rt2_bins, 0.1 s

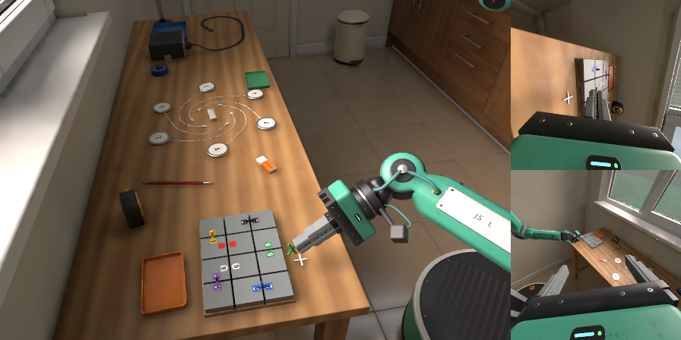R 575 -70 473, 2 90 -43, 95 12 30, 110. L 463 532 70, 51 72 -48, 48 23 85, 2. Camera 258 910 612, 47 -59 -65, -81 -59 -5

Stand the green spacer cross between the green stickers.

0 128 128 128 128 128 128 0 133 128 130 98 104 148 255
